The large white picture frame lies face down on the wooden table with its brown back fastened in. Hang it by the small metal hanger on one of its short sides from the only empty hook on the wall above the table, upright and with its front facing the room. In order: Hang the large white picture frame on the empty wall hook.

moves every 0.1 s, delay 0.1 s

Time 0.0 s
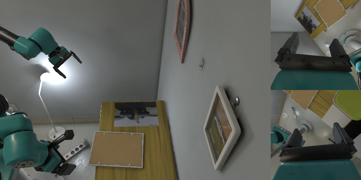C547 R433682341530590532570502429094 L420681459557581488430540442094

hold
R500506507501498499500
R501515517503494497500
R502526530505490494500
R502536542507487492500
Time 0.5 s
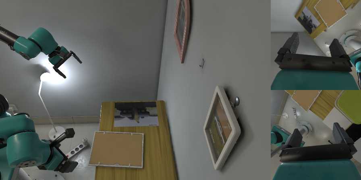C547 R434686346531588536574502433094 L420681459557581488430540442094

R502542549508487490500
R503543549507489489500
R503544548505490489500
R502545548504491489500
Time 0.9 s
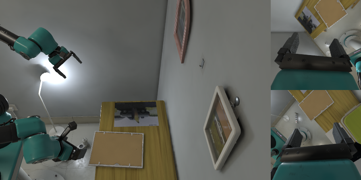C547 R435704367535579550585496447094 L420681459557581488430540442094

R501545547503493489500
R501545546501494489500
R501547546498495488500
R501548544496497487496
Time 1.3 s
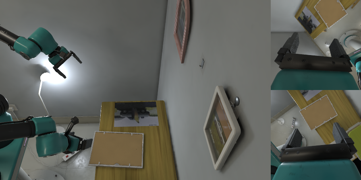C547 R436724387542571556588482456094 L420681459557581488430540442094

R501542537495498488500
R500532526495498491500
R500524520495499493500
R500523518495500494500
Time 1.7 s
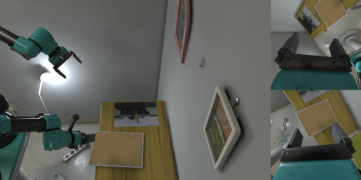C547 R436741401551568553585466461090 L420681459557581488430540442094

R499525520494500493490
R499537526489500489500
R498549530483500485489
R496555528479501483500
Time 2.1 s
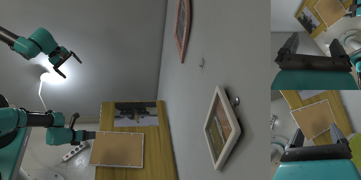C547 R436752409559567545581452465080 L420681459557581488430540442094

R493557525476502482497
R492553517475503483500
R492548511475503485500
R492537505479503488500
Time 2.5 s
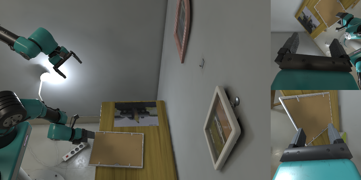C547 R433778420578560518562422488068 L420681459557581488430540442094

R493525502486502492500
R496515500492501495500
R499507500496501498500
hold
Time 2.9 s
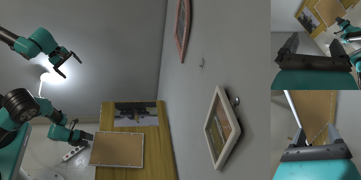C547 R431788421585553504553415503068 L420681459557581488430540442094

hold
R500502500500500499500
R498511500501500493500
R496521500501500487500
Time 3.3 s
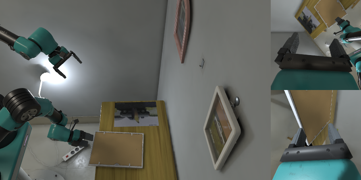C547 R431789421586551504551414503068 L420681459557581488430540442094

R498525500501500484500
R501523500501500484500
R504521499501500483500
R507518499501500483490
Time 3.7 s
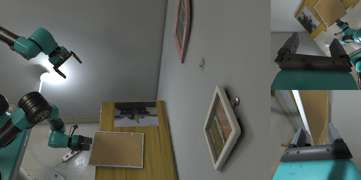C547 R431799421595530504530405501068 L420681459557581488430540442094

R512515499501500483500
R515512499501500484478
R514507499500500487500
R511504498500500490500
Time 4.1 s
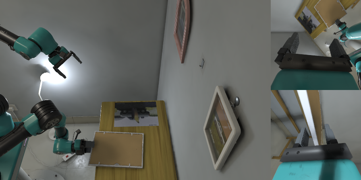C547 R436805420600507505507400500045 L420681459557581488430540442094

R506501499
hold
hold
R500500500500500500460
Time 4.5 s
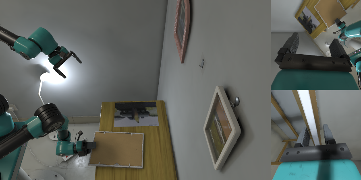C547 R438806420600500505500400500044 L420681459557581488430540442094

R500500500500500500460
R500500500500500500460
hold
hold
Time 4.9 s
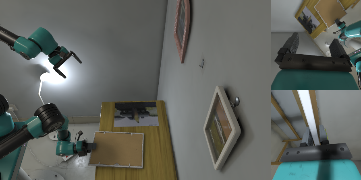C547 R438805420600500505500400500018 L420681459557581488430540442094

hold
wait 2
R500496500500500499500
R500492500500500498500
R501486500501501496500
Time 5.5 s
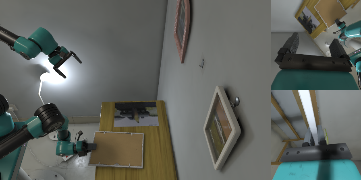C547 R438805420600500505500400500013 L420681459557581488430540442094

R501481500501501494500
R502474499500500492500
R504468498498500490500
R506461497491502488500
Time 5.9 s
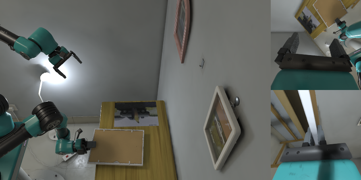C547 R439797420600494504494400499013 L420681459557581488430540442094

R508453496484504486500
R512444495477506485500
R517440493472508484500
R521438491468511485500
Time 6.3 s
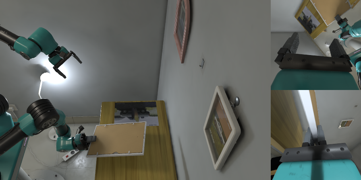C547 R442777418597476503476406523013 L420681459557581488430540442094

R523440490466513487500
R524440490464516486500
R526444489463518486500
R526450489465520487500
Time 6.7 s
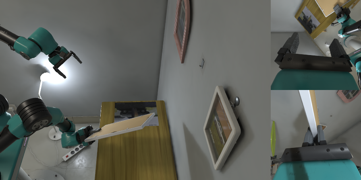C547 R451754415592460502468431565013 L420681459557581488430540442094

R526451489466522486500
R527455489467524486500
R527457489469526486500
R527459490471528487500
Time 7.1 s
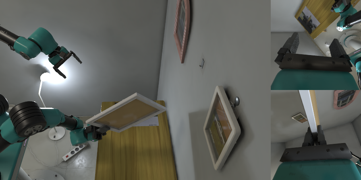C547 R464729409581442500491487599013 L420681459557581488430540442094

R528461490472529487500
R529463490473531487500
R530464489475533486500
R530467491479533487500
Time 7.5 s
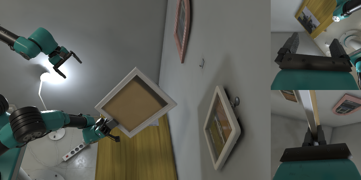C547 R477712405567426496536528589013 L420681459557581488430540442094

R532469491480535487500
R534470492481536488500
R537473492483536490500
R539476494485533493500
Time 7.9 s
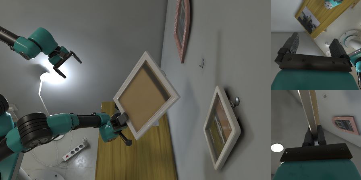C547 R491697400548413490580539546013 L420681459557581488430540442094

R540480495487527496500
R535487498492516498500
R527494499497506499500
R516498501499501500500
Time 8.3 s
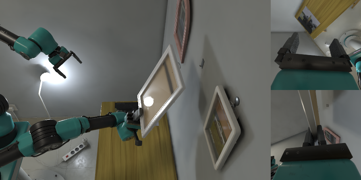C547 R507688398537408490593537504013 L420681459557581488430541442094

R507499501
hold
R501501501500500500500
hold
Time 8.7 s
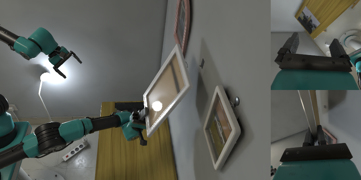C547 R511688398537408491593537503013 L420681459557581488430540442094

hold
R506496500500500501500
R513493500500500503500
R516491499500500503500
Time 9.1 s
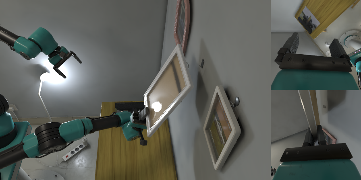C547 R513687398539408491592538502013 L420681459557581488430540442094

R517491499500500503500
R515492499500500503500
R511495500500500503500
R506499500
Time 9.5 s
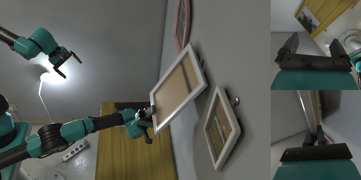C547 R519684398543410491590543502013 L420681459557581488430540442094

R503506500
R502509500
R501509500
R500509500
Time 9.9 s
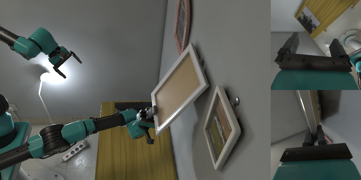C547 R521686398543410491590543502013 L420681459557581488430540442094

R499507499
hold
hold
hold
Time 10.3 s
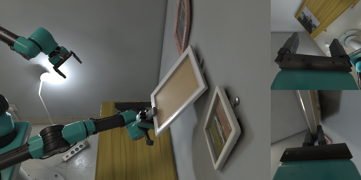C547 R520687398543410491590543502013 L420681459557581488430540442094

R500505500500500502527
hold
hold
hold
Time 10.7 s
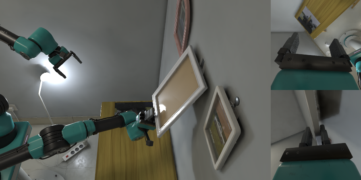C547 R520689398544411491590544502031 L420681459557581488430540442094

hold
hold
R502500501499499502511
R506502501497498504500
